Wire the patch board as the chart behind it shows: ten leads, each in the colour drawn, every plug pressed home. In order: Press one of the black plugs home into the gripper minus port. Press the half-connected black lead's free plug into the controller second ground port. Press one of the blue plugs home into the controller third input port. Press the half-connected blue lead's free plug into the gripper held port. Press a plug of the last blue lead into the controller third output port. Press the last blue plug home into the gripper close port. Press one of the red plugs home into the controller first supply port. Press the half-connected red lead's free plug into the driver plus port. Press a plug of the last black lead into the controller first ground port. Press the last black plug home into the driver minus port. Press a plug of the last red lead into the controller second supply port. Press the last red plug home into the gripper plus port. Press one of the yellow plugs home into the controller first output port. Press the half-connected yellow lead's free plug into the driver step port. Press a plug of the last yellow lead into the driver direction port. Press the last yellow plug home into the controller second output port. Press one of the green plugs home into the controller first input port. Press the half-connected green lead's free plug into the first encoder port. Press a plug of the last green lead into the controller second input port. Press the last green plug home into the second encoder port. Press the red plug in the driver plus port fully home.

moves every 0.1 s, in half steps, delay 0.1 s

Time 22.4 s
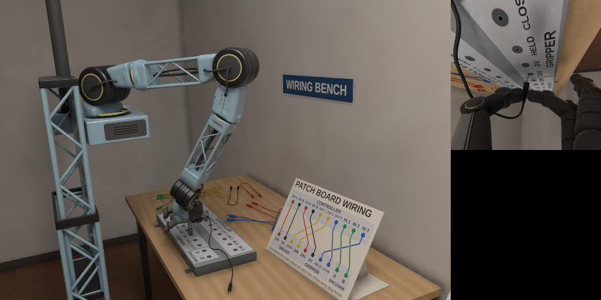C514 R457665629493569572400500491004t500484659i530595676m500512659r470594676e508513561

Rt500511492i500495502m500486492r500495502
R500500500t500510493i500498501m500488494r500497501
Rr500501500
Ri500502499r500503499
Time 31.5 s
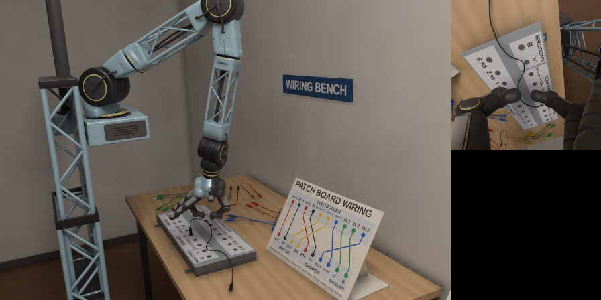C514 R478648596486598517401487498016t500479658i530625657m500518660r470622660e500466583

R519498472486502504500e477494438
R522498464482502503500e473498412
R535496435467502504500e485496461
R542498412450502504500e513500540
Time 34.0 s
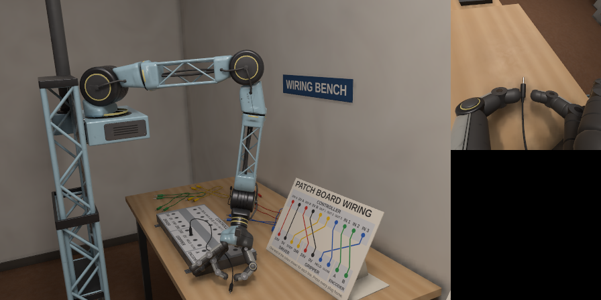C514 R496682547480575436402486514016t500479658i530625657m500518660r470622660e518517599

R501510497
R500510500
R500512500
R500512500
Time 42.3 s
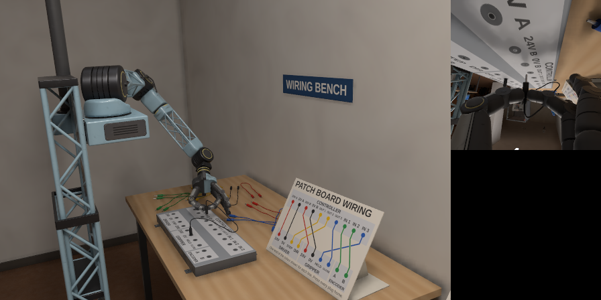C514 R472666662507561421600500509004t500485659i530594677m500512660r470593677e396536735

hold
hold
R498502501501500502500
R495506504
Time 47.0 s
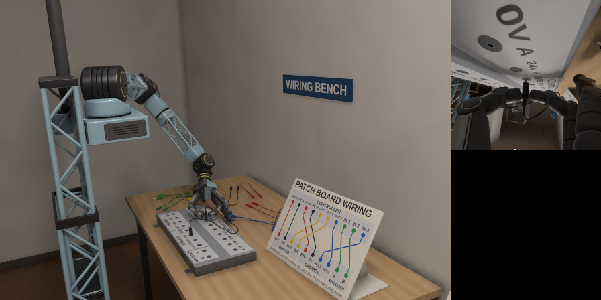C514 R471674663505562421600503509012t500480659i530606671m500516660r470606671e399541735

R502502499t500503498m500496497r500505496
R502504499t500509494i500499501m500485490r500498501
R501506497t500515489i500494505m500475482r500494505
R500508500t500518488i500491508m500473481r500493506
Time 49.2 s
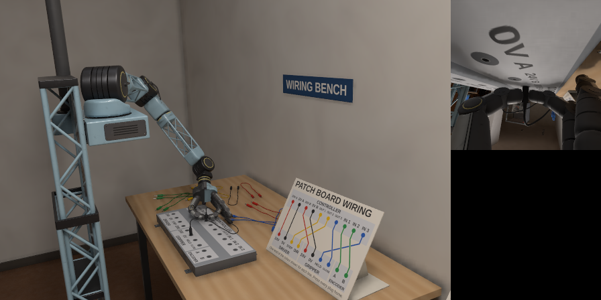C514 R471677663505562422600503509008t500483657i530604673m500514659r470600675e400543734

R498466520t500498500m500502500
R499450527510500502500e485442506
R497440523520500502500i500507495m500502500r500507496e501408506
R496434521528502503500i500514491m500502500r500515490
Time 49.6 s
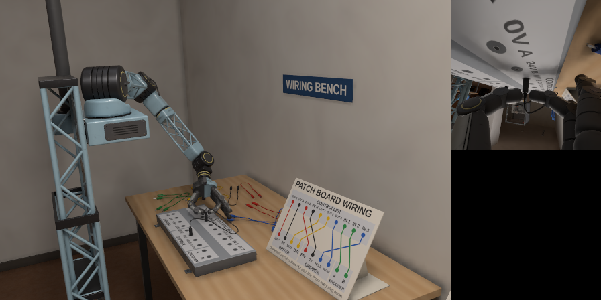C514 R471671666505564423600504509011t500481657i530603673m500516659r470600675e398537735

R498428516528504503500t500499501i500515490m500502501r500515489
R507418510525506502500i500513490r500511492e540368487
R511412504522508501500r500512491
R520410500522518499500i500505496r500509493
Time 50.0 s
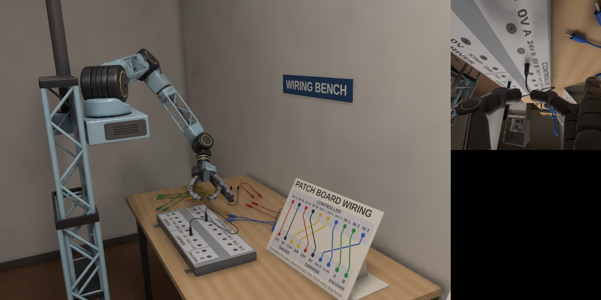C514 R471656670502578437600503508014t500480658i530618663m500518660r470615665e404509734

R538414492524538496500r500506495
R553428486526552491500r500503497
R554452483532556484500i500505496
R545474487534550477500i500504496
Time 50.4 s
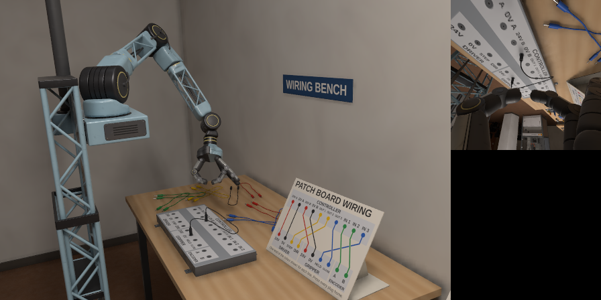C514 R480637669492589456598498479015t500480658i530621660m500518660r470624658e427478722

R535486489528540475500
R525492491521530478500
R519496494517524479500
R519496494516522478500
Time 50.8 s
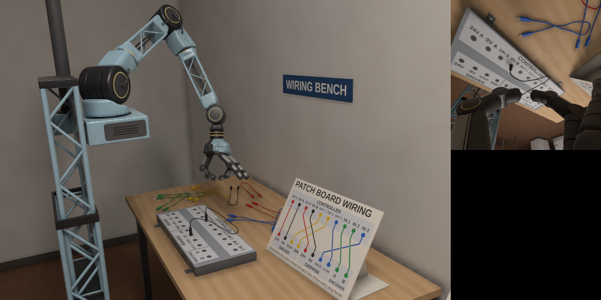C514 R486635667498596474588490455015t500480658i530625657m500518660r470624657e439467712

R517496495514518481500
R511496495509512485500
R506498499506510489500
R504500498505508491500
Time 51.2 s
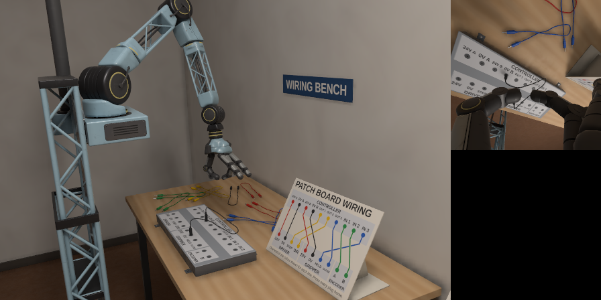C514 R490634666508598482580483442015t500480658i530625656m500518660r470624657e451458699

R507500497505508491500
R509498496505508491500
R507498497505508491500
R506498499506508489500
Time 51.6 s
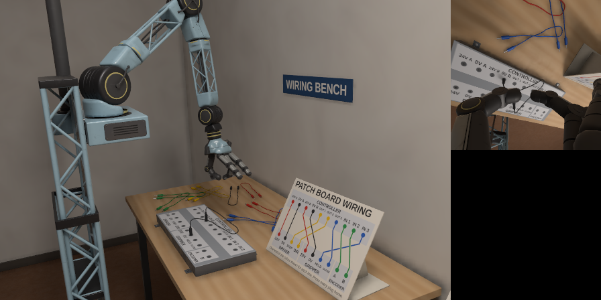C514 R491634666515598484574479436015t500480658i530625656m500518660r470624657e466452682

R508498499506510489500
R510496498507510491500
R511498500505512487500
R519498498508522473500
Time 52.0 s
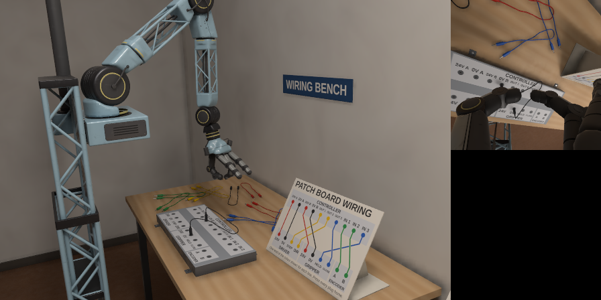C514 R493633665521597486568475431015t500480658i530625656m500518660r470624657e474451672

R532498493509532461500
R541498493506540454500
R543500494503544453500
R547502497498548455500
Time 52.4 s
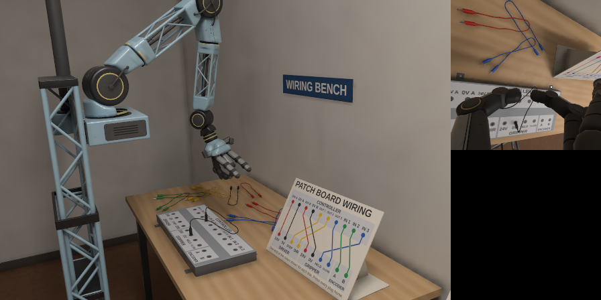C514 R501632664544588482539463416015t500480658i530625656m500518660r470625657e483459668

R554502494495554463500
R561502491494562472500e501540537
R564502492498568479500e516532511
R567504493504572483500e526530491
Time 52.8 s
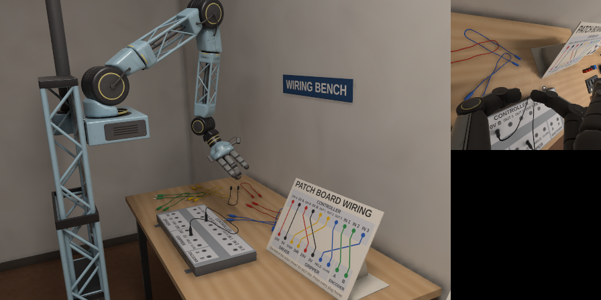C514 R511632662552577463499457410015t500480658i530625656m500518660r470625657e483465675

R567506493507574486500e534530479
R566508491509574485500e539534470
R566508491510574483500e542538466
R566508491507574482500e542542466
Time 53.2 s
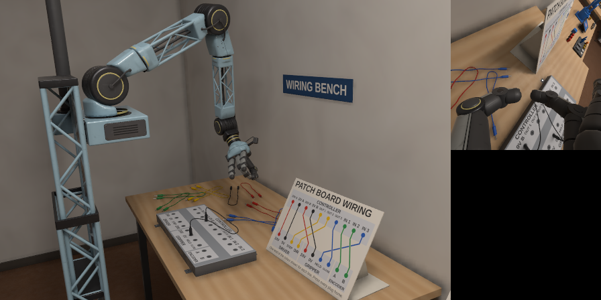C514 R526633659532574441442465426015t500480658i530625656m500518660r470625657e492473669

R567510488506574480500e542548466
R567514488504574479500e542558471
R567518488499572478500
R565538489495564483500e528586505
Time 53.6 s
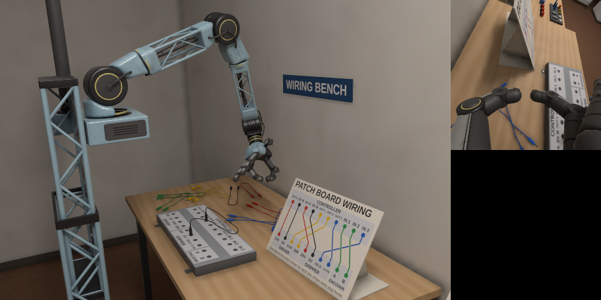C514 R540635657507573432408479468015t500480658i530625656m500518660r470625657e501485662

R561562489492556486500e516612537
R545586493492538492500e511626541
R529602496494520496500
R515612494496510500500
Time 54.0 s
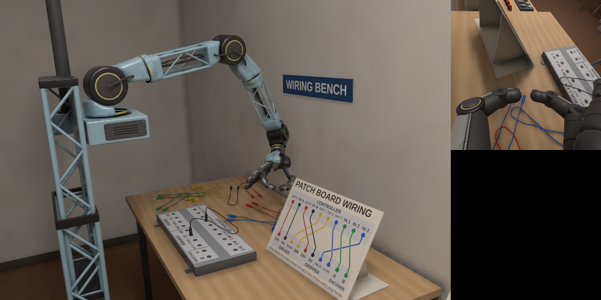C514 R550647655488570430401486503015t500480658i530625656m500518660r470625657e503504667

R511616495496506500500
R507610497497502499500
R504592498
R501570497499498498500
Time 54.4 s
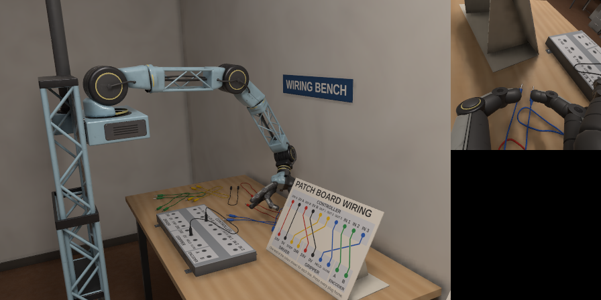C514 R552670655482567428402485510015t500480658i530625656m500518660r470625657e505532668

R501548497
R500528500
R500510500
hold
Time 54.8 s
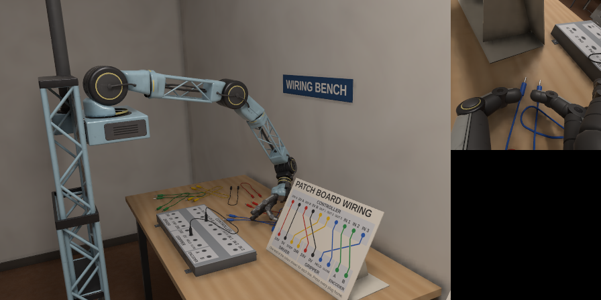C514 R553682655483567428402486510015t500480658i530625656m500518660r470625657e503545668

R500500500
hold
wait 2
R499500498
R499500494
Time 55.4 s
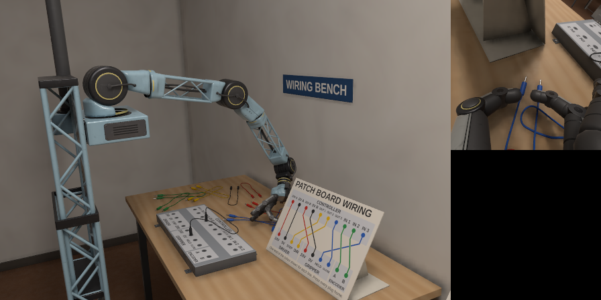C514 R553682654483567428401486510015t500480658i530625656m500518660r470625657e503544668

R502500490
R502502488
R502502490
R500504491
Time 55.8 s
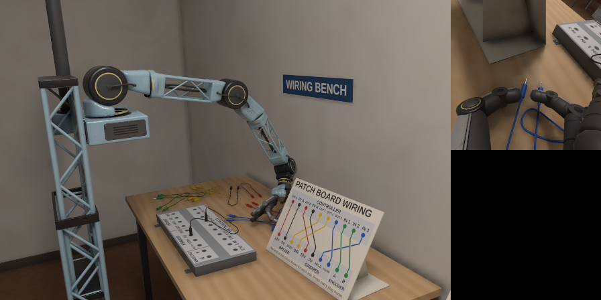C514 R553682652483567428401486510015t500480658i530625656m500518660r470625657e504544667

R501506493500498500500
R500508496
R499510498
R500510500
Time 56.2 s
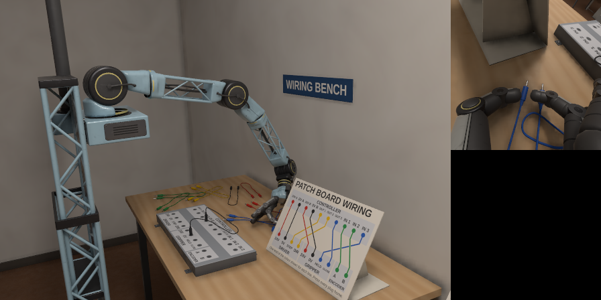C514 R553683651484567428401486509015t500480658i530625656m500518660r470625657e504545667

R499512498
R499512498
R498510501
R501510502
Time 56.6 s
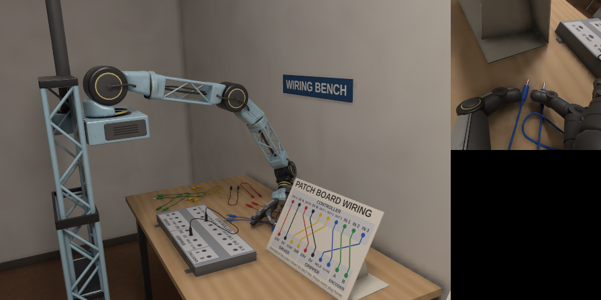C514 R553686651484567428401486509015t500480658i530625656m500518660r470625657e504548667

R500510500
R499512498
R500500500t500499500
R498498501
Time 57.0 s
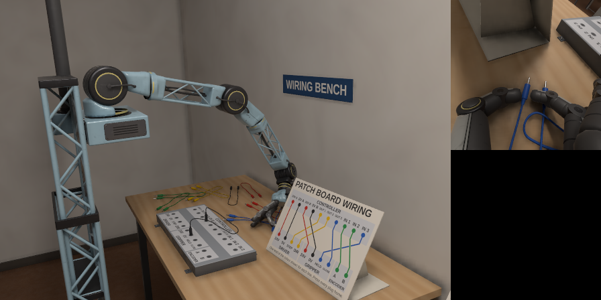C514 R553687651484567428401486509014t500481657i530625656m500518660r470625657e503550667

hold
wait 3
R499502498t500501500m500499500
R499504498i500499501m500498499r500500501
Rt500505498i500495505m500492496r500495504
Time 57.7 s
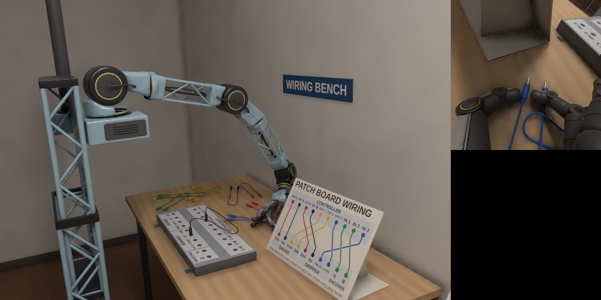C514 R553687651484567428401486509015t500479657i530625656m500518660r470625657e503549667

Rt500509496i500493506m500486493r500493506
Rt500511495i500493506m500484491r500490508
Ri500492506m500487493r500492506
R500504500500500500500t500510495i500492506m500486493r500492506
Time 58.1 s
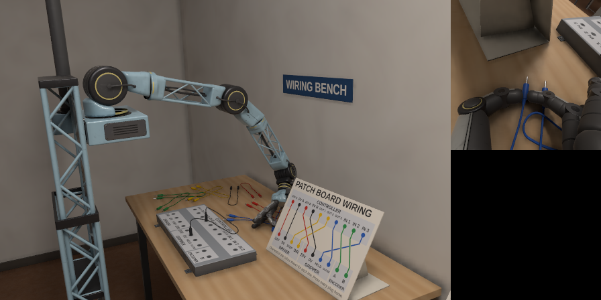C514 R553687651484567428401486509005t500483656i530619662m500512657r470618663e503550666

R502502499t500511495i500492506m500485493r500493505
R501496497t500511494i500492505r500493505
R501488497t500512494i500492505m500484491
R504474498i500493504m500483490
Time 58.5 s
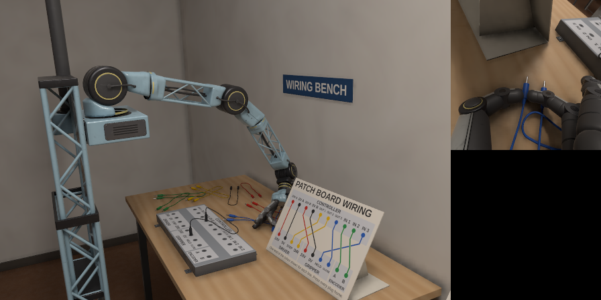C514 R553687652482567428402484509005t500484657i530610669m500512659r470612667e504549666

R502460499i500492504m500482490
R503454501t500510494m500484491r500502499
R500458500t500507496i500494503m500489494r500502499
R500476500t500506497i500494503m500492496
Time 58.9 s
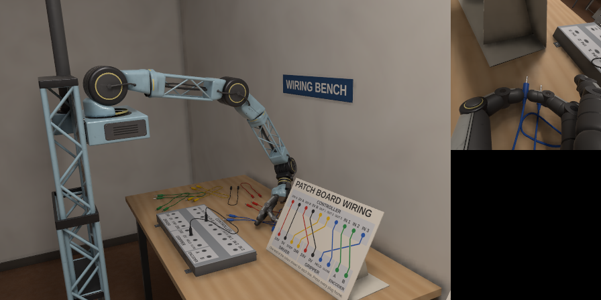C514 R553680651484567428401486509004t500484658i530600674m500512660r470605672e505541667

R500490500m500492495r500501499
hold
hold
R499484503506506498500t500507495m500488493
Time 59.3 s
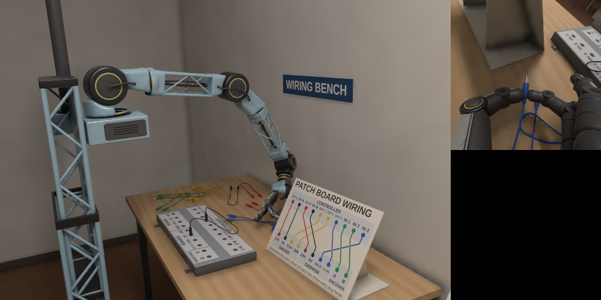C514 R553676651484567428401486509004t500484658i530595676m500512660r470604673e505537667

R497464503512510497500t500508495r500505497
R498436505520516496500t500509495m500486492
R494420507525522493500m500486491e530380433
R495404509529528492500t500510494m500485490e531370410
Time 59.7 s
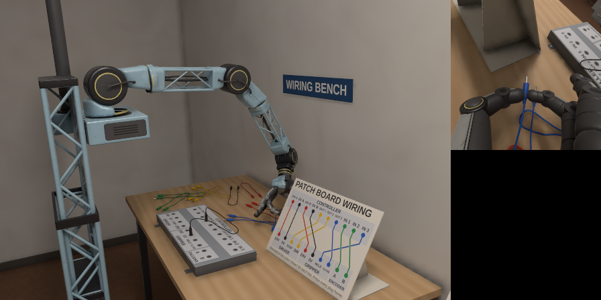C514 R552670652481573434402487514004t500484658i530595677m500512660r470606672e507526664

R494400507529530492500t500512493m500482488e519370409
R492396508530532489500t500513492m500479486
R491394510529534487500t500515490m500477484
R491392508529536487500t500517489m500474481
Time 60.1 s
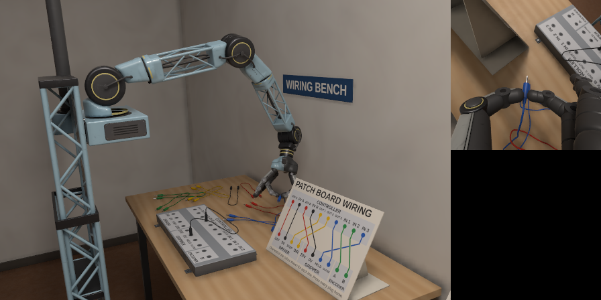C514 R551650654477586455405491531004t500484658i530595677m500512660r470608670e511498647

R492390508529536485500
R492390508528538484500t500518488m500473481
R491392508527538482500
R489394509526538480500
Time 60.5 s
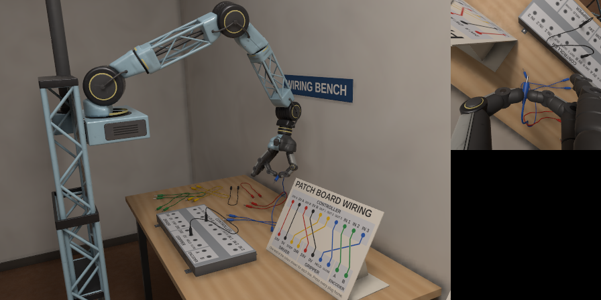C514 R549625657481596482417494555004t500484659i530594677m500512659r470608670e502465628

R490394507523540477500
R489394509522542475500
R489392509520542476500
R489392509516542478500
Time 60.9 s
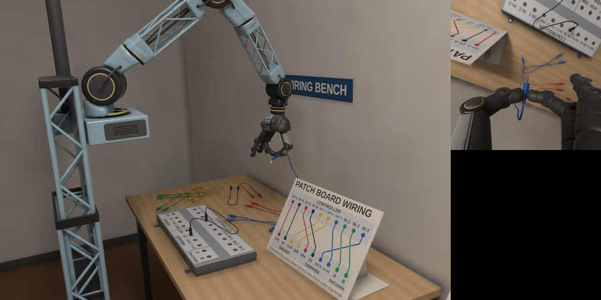C514 R547606659494600499433497574004t500484659i530594677m500512659r470608670e491447621

R489392509513542479500
R490392511509542481500
R490392513505542482500
R490392513503542486500
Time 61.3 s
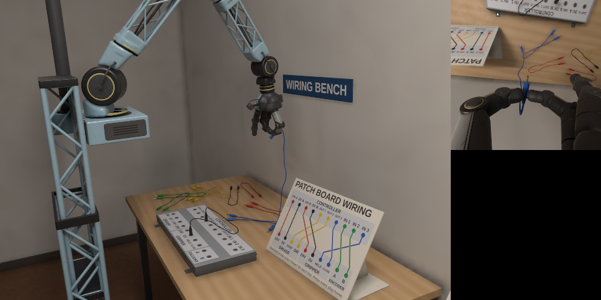C514 R545583661512599508458498591004t500484659i530594677m500512659r470608670e471427620

R490394513501544487500
R490394513501544487500
R489392516499542487500
R490394513498542490500
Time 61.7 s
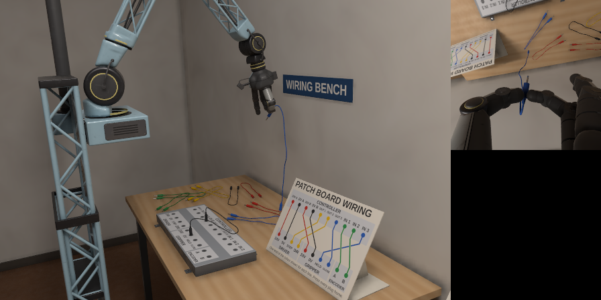C514 R543560664525597504489499599004t500484659i530594677m500512659r470608670e450414626

R494404511497540493500
R496418511496534495500
R498434510497528497500
R499450507497522499500
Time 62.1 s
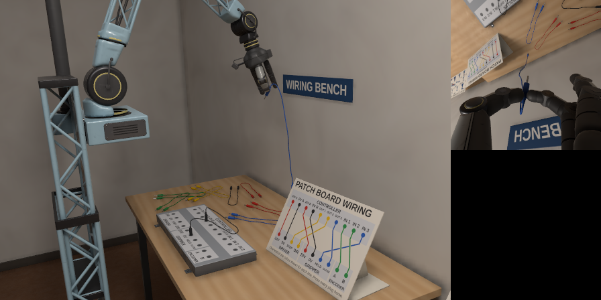C514 R541540666531595495518499598004t500484659i530594677m500512659r470608670e435408629

R497468503498514501500
R499482503498506501500t500518488m500475483
R500494500t500516489i500499500m500477485r500499500
Rt500513492i500497501m500482489r500498501
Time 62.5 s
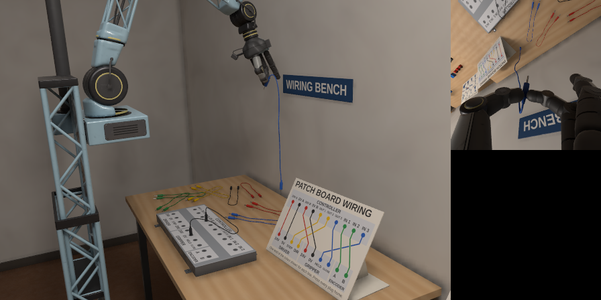C514 R541532667530595491529500596004t500484659i530594677m500512659r470608670e431407630

R500500500500500500500t500509494i500496501m500487493
Ri500499500r500495502
Ri500501500r500496502
R500500500i500503499r500496502
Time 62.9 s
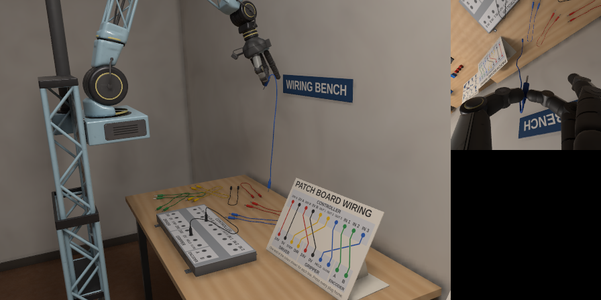C514 R541532667530595490529500596004t500484659i530591678m500512660r470605672e431407630

Rr500495502
hold
hold
Rr500496501
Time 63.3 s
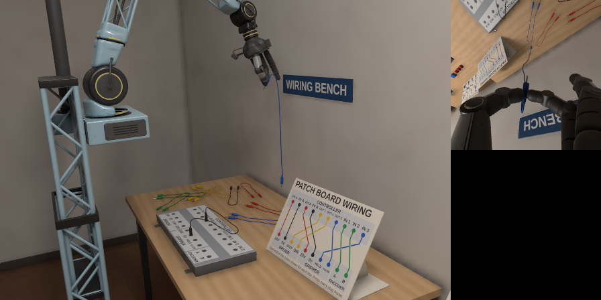C514 R541532667530595490529500596004t500484659i530594677m500512660r470598675e432407630

hold
hold
hold
hold
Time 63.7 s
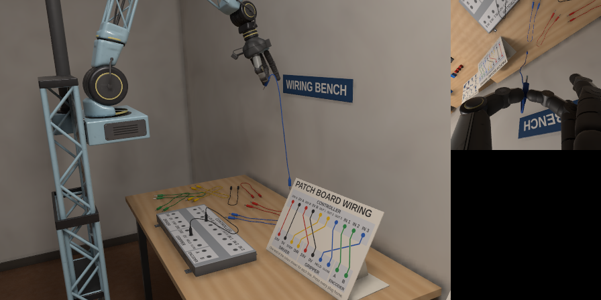C514 R541532667530595490529500596004t500484659i530594677m500512660r470594676e432407630

hold
hold
hold
hold
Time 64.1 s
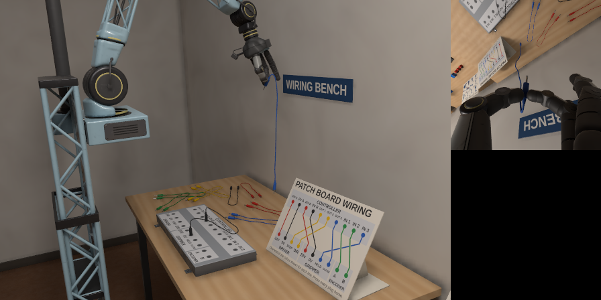C514 R541532667530595490529500596004t500484659i530594677m500512660r470594676e432407630

hold
hold
hold
hold
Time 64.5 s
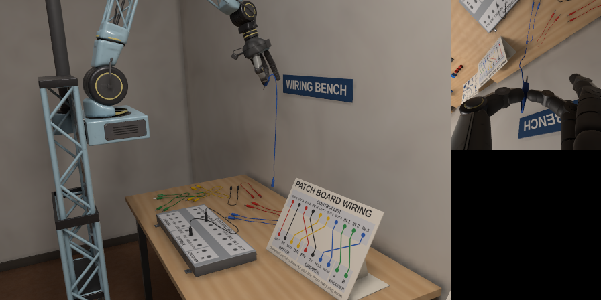C514 R541532667530595490529500596004t500484659i530594677m500512660r470594676e432407630

hold
hold
hold
hold
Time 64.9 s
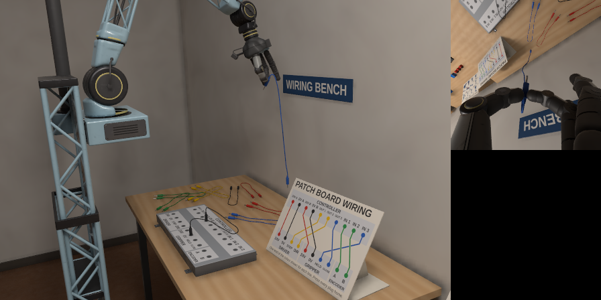C514 R541532667530595490529500596004t500484659i530594677m500512660r470594676e432407630

hold
hold
hold
hold
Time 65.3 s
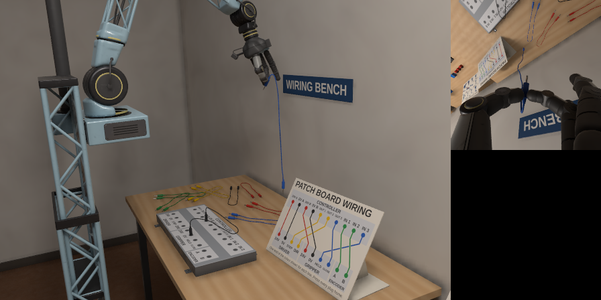C514 R541532667530595490529500596004t500484659i530594677m500512660r470594676e432407630

hold
hold
hold
hold
